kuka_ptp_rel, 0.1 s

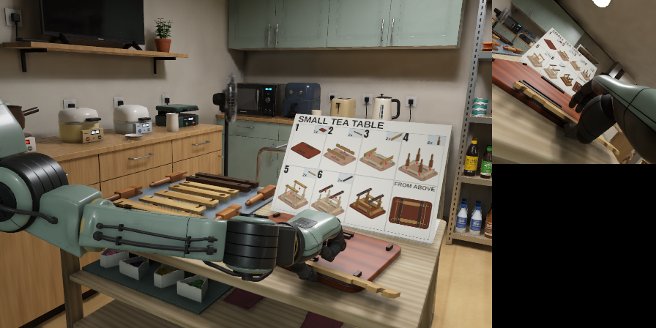R joints 77 27 61 70 -62 -82, 429 -594 37, 54 -17 -82, 79 -23 57, 37, tips 20 30 148, 31 85 150, 8 85 149, -13 49 77. Torso joints 655. Base. Camera -270 -729 381, 90 37 -22, 38 -92 2

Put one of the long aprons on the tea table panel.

PTP_REL {A1 0.50, A2 -0.49, A3 -1.12, A4 4.72, A5 0.17, A6 -3.66}
GRIP(23.2)
SET_thumb({thumb_x 0.6, thumb_y 6.2, thumb_z -0.8})
SET_index({index_x -1.0, index_y -4.6, index_z -0.2})
SET_middle({middle_x 0.0, middle_y -4.5, middle_z -0.5})
SET_ring({ring_x 0.0, ring_y 0.6, ring_z -1.6})
